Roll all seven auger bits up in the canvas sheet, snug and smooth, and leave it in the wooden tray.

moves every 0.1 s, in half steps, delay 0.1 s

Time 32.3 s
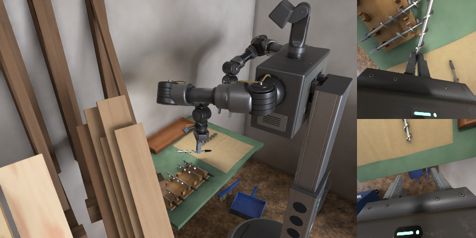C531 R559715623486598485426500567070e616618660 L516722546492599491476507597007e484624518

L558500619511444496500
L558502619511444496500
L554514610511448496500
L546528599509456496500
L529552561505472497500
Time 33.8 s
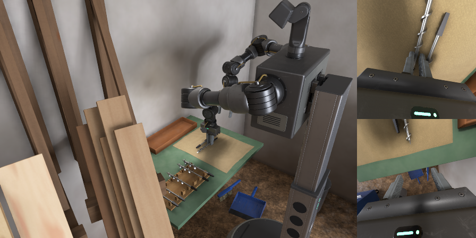C531 R559715623486598485426500567070e616618660 L533739582501600500427501568013e505641537

hold
L500464500
L497428493500502502500
L481418464497516504500
L463432428493530505503e446428471
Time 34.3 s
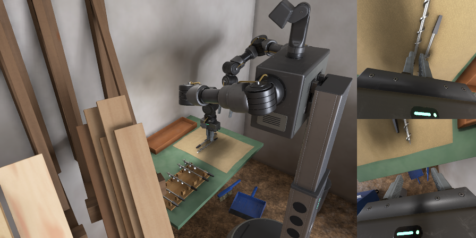C531 R559716623486598485426500567070e616618660 L532728579499600499430500571013e501633535

L445458396489542506500e441434458
L436482378486550508504e440454443
L434496369485552505500e442476434
L431498371485554505500e444474430
L433498373483552505500
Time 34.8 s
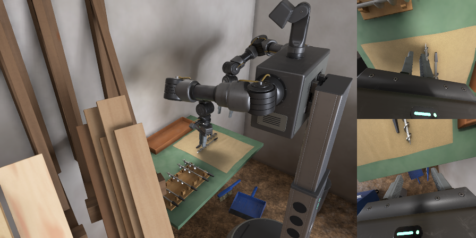C531 R559716623486598485426500567070e616618660 L516722549491599491466506594017e485622520

L431496371481552504503
L433496371481552502500
L433496371481552502500
L433498373480550500500
L433498373478550500504e468482414
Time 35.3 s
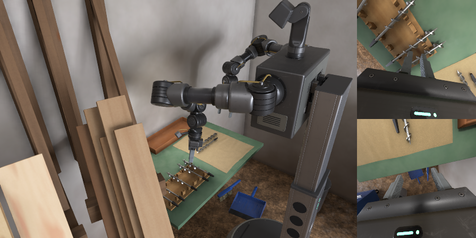C531 R559715623486598485426500567070e616618660 L498722516482596481512522597020e474618499

L433496373478550500500
L435496373478550500500
L435496373476550497500
L438500378476548495500e490490396
L446512400480536496500e495502409
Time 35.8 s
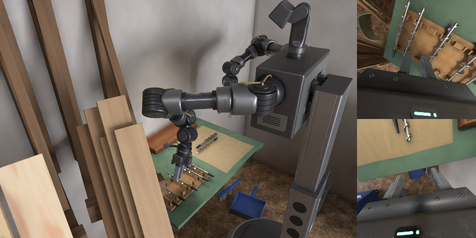C531 R559715623486598485426500567070e616618660 L481721482473592471552539576024e469615472

L460520431488524498503e505522423
L477516463492512500500e503526452
L492506488e501514484
L500500502500502500500e502504498
Le502498502
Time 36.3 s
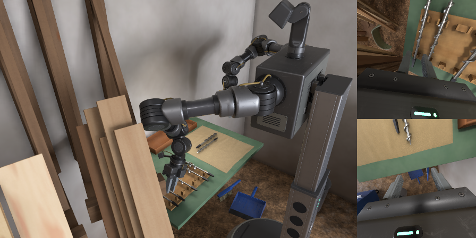C531 R559715623486598485426500567070e616618660 L476724473471590469561543567027e470618461

hold
hold
hold
L500500500
hold
L498504500
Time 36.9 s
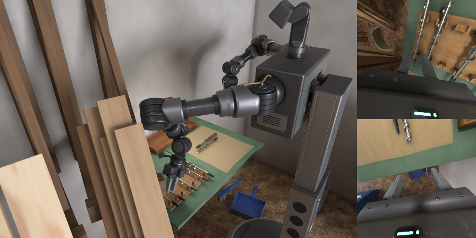C531 R559715623486598485426500567070e616618660 L476724473471591469561543567027e470618461

L493522493
L487542485e508540471
L481548482e509544463
L483542482e510538469
L491524492e505520483
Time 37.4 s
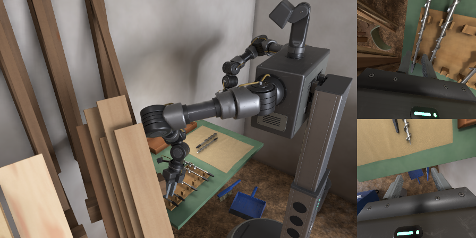C531 R559715623486598485426500567070e616618660 L473732470471590469561543567027e471626455

L498508498e503508494
Le500500498
hold
L500498500500500500473
hold
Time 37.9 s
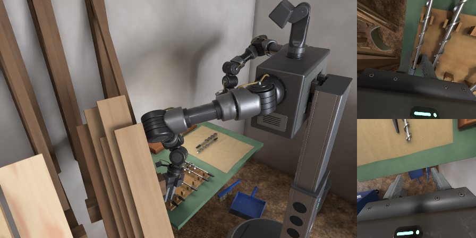C531 R559716623486598485426500567070e616618660 L472734469471590469561543567027e471627454

hold
hold
L500500500
hold
hold
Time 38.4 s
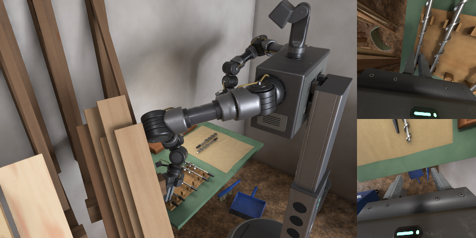C531 R559715623486598485426500567070e616618660 L472734469471590469561543567011e471627454

L502468500
L505438507500504498500
L523434537500516492500
L544450570497528485500
L558472599496538481500
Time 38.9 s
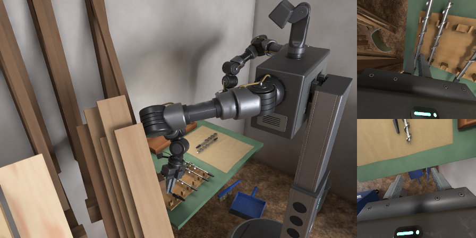C531 R559715623486598485426500567070e616618660 L477722476473592472570539560011e470620458

L566492613496544479500e496490624
L571502618498546479500e504488635
L569502615498546479500e513492625
L572500614500546480500e520502608
L570500613502548480500e523504594
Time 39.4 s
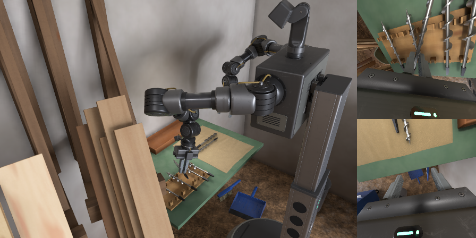C531 R559716623486598485426500567070e616618660 L495722507480596479594525524011e472619490

L569502615504548480500e529504591
L569502615503548482500
L569500615503548484500
L571502616505548485500
L571500618505548485500
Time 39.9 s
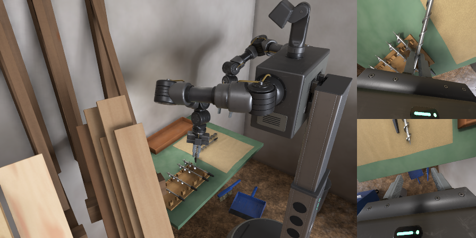C531 R559716623486598485426500567070e616618660 L513722537488599488598509481011e481620514

L571500616507550485500
L569500615509550485500
L570504613509550487500
L565514608508546489500
L557528595508540491500
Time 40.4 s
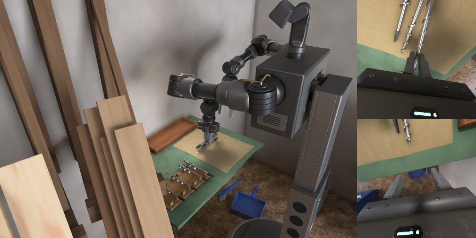C531 R559715623486598485426500567070e616618660 L531723567497600497581500441011e495623533

L535552560507526493500
L514570523
L500568502502502500500
L496552497
L500528498
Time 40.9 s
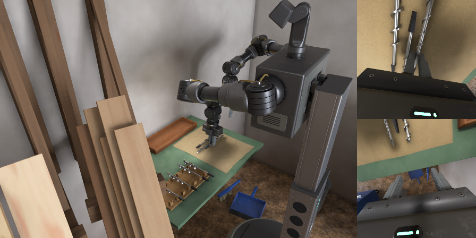C531 R559715623487598485426500567070e616618660 L535738575500600500573500432011e503634537

L500510498500500500510
L500500500500500500505
hold
hold
hold
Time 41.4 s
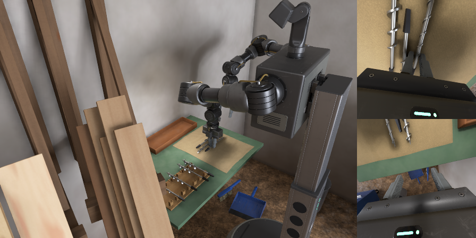C531 R559715623486598485426500567070e616618660 L535740575500600500573500432016e503635537

hold
hold
L500464500
L497430493500496500500
L482418466500482502500
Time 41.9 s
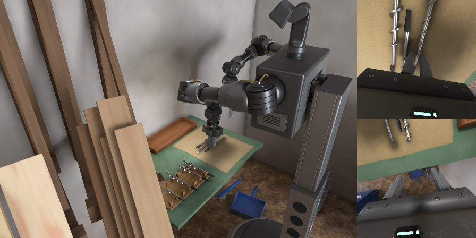C531 R559716623486598485426500567070e616618660 L535733575500600500574500432016e501630537

L466428432497462504503
L450454403495444507500
L439480382492434509504
L435496371494430509500
L435498371496428511500e445490418
